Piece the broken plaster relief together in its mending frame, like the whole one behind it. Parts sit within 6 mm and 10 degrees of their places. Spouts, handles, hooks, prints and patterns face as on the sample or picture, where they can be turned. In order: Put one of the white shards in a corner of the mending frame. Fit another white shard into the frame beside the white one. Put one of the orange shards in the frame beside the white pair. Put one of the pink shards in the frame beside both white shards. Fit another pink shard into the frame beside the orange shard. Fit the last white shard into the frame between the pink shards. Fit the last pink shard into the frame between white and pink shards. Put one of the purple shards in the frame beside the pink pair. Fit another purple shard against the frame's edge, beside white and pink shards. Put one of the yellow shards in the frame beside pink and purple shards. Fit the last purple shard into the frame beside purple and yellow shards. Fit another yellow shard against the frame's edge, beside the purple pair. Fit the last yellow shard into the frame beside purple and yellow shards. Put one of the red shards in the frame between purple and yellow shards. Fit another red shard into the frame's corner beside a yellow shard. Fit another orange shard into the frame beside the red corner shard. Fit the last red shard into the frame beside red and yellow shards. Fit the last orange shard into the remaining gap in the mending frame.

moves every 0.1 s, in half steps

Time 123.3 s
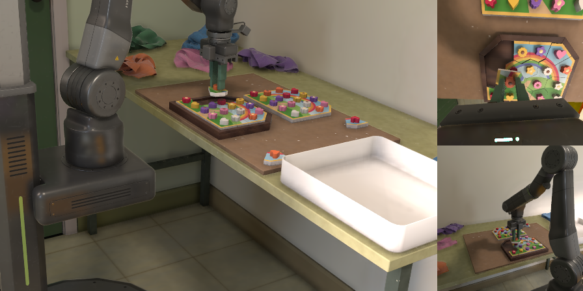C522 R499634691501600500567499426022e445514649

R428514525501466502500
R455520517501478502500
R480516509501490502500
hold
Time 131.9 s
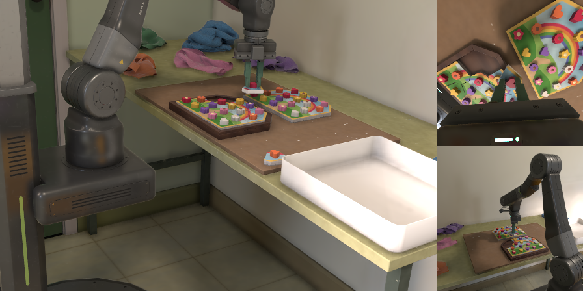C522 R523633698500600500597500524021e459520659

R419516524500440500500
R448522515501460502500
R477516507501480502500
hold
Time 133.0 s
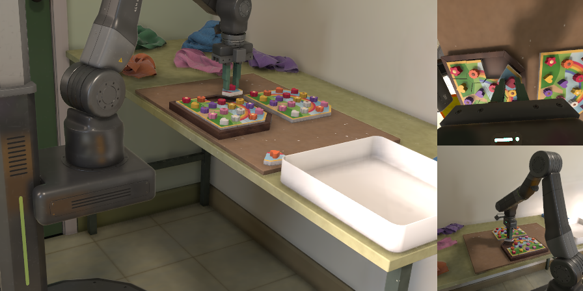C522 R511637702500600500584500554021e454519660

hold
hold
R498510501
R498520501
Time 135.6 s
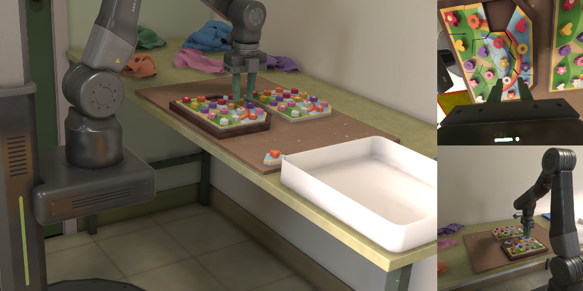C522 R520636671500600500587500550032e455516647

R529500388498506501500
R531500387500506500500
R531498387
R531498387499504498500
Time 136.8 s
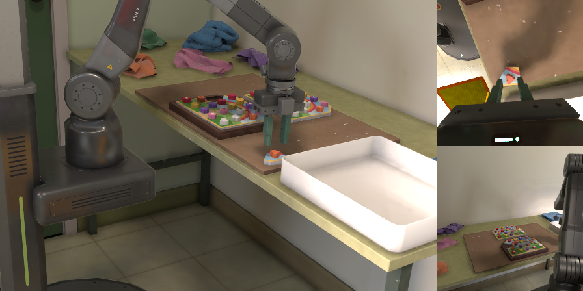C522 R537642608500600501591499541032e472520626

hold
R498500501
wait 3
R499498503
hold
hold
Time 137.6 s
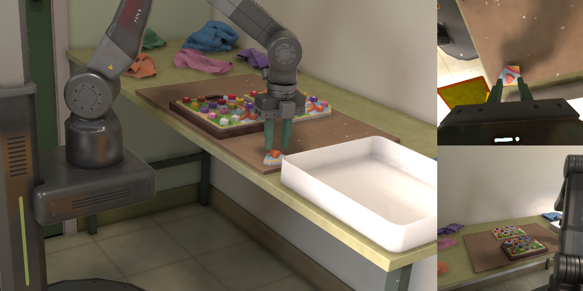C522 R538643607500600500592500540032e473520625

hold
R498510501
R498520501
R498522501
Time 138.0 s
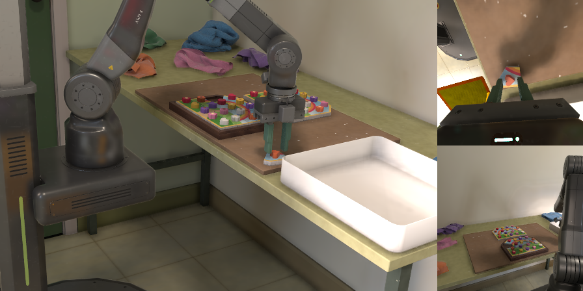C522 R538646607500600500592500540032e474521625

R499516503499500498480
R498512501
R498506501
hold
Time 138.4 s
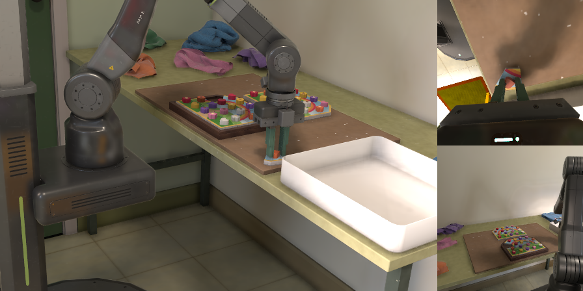C522 R538648607501600500592499540021e476522625

hold
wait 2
R497474503500506500500
R494448508500516500500
R487436525500538500500
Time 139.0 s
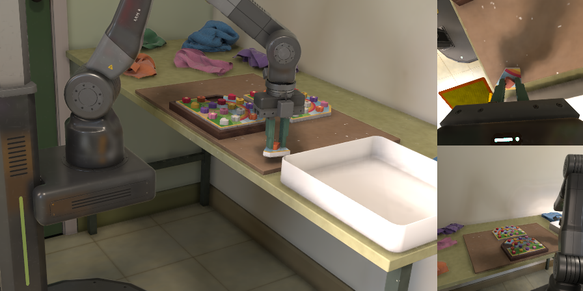C522 R537641609501600500595499531021e472520626

R480440549500560500500
R468458577500578500500
R459478601501590502500
R454492612501596502500
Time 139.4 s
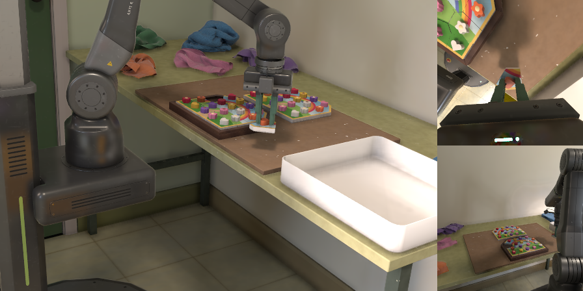C522 R530633626500600499596500472021e461515631

R453496614502598499500
R453498614502598499500
R453500616502598499500
R453500616503598501500
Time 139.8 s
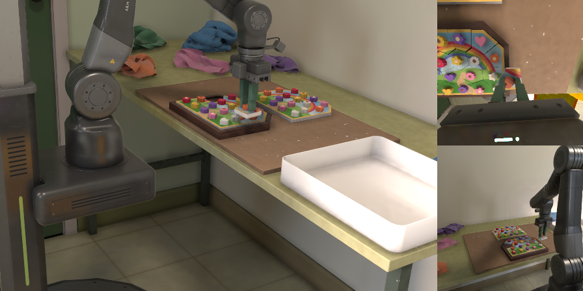C522 R520633651500600499553499415021e452514638

R453500614503598501500
R453500614503598501500
R455500613500598500500
R455500615500598500500
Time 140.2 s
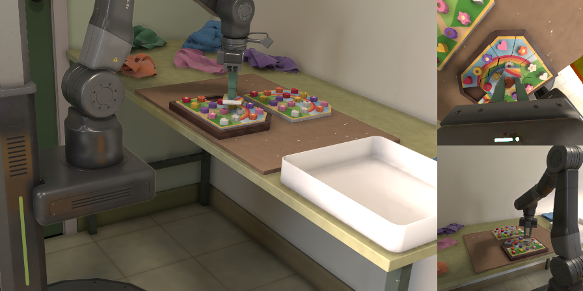C522 R510633675500600499483499401021e448513644

R455500615503598501500
R456502611503596501500
R457508602502588499500
R469516579502568499500
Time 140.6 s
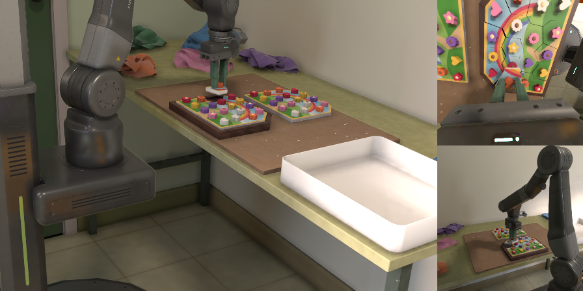C522 R501634698500600499426500433021e447515653

R481522550503548501500
R491516524503526501500
R496506508500508500500
hold
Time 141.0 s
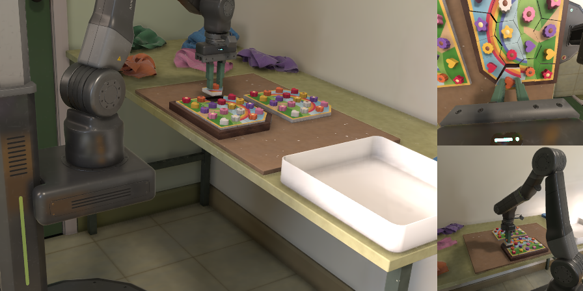C522 R499637703500600500416499446021e448516658

hold
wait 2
R501500496
hold
hold
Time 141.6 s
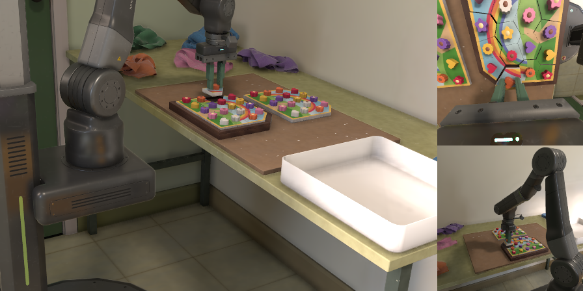C522 R500637702500600500416499446021e448517658

R499498498
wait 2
R499510498
R499522498
R499524498
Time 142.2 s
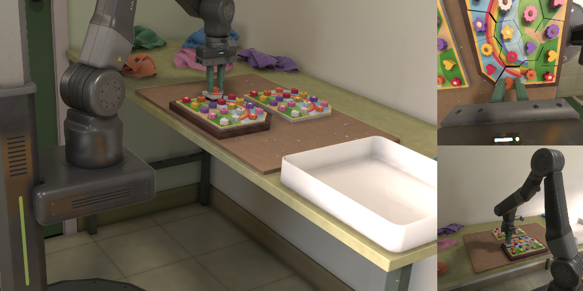C522 R500640702500600500416499446021e449517659

R499520498
R499514498
R499510498
R497508499
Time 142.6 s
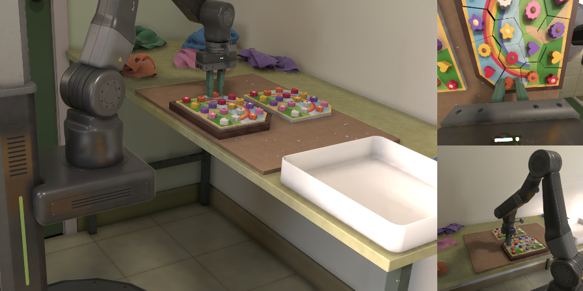C522 R500643702500600500416499446021e450518661

R497506499500500500511
hold
hold
hold
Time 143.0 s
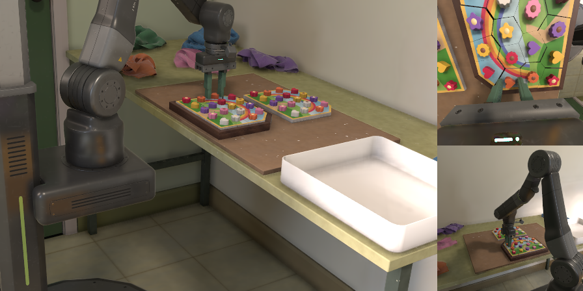C522 R499644702499600500416499446032e451518661

hold
hold
R500474500
R501444497500500500528
R502418487
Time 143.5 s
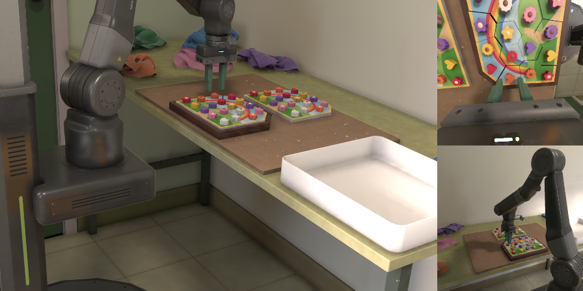C522 R500636702499600500416499446032e449517658

R507402475
R514396460
R519400448
R522406438500500500500
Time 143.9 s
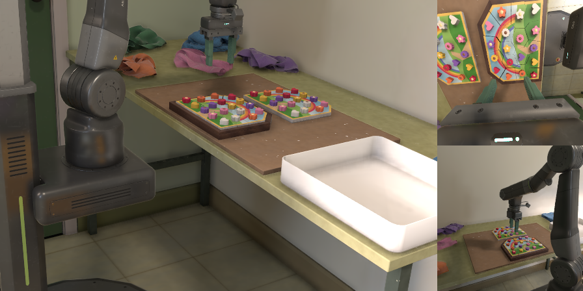C522 R503615693500600500416500446060e440512644

R524412431
R527416428
R526422431
R523434440
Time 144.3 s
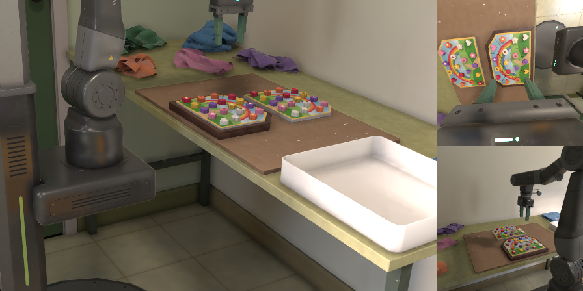C522 R509597678500600500416500446060e434510634

R516450453
R508472474
hold
hold
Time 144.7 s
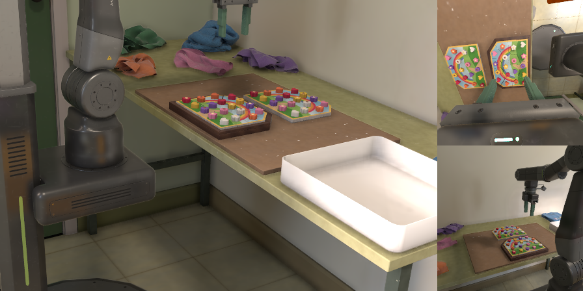C522 R510592673500600500416500446060e432510631

R500502500
hold
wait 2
R501500502
hold
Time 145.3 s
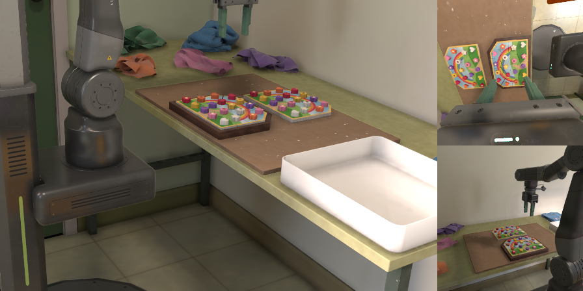C522 R511592673500600500416500446060e432510631

hold
hold
hold
hold
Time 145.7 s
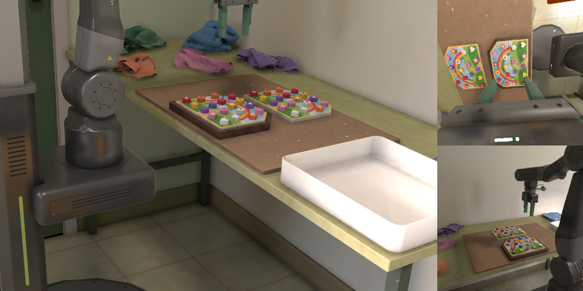C522 R511592674500600500416500446060e432510632

hold
hold
hold
hold
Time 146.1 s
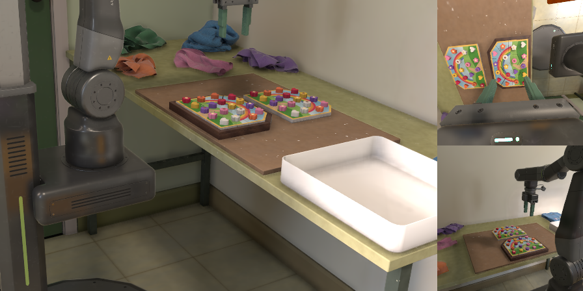C522 R511592674500600500416500446060e432510632

done
